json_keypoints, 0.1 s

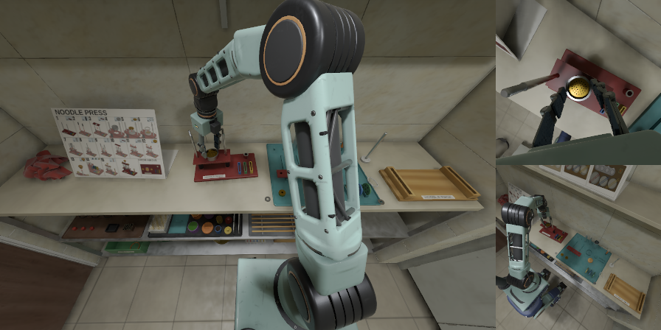R 503 303 132, 9 12 -99, 77 -64 -1, 59. Base. Camera -2 136 616, 65 1 -76, 2 -100 0
{"arm": {"points": [492.8, 289.2, 251.1, 473.0, 328.8, 132.8, 533.5, 278.1, 132.0]}, "base": [0.0, 0.0, 0.000]}

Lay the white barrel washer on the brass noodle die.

{"arm": {"points": [493.8, 287.7, 256.1, 474.0, 327.4, 137.8, 534.5, 276.7, 137.0]}, "base": [-0.1, -0.1, 0.000]}
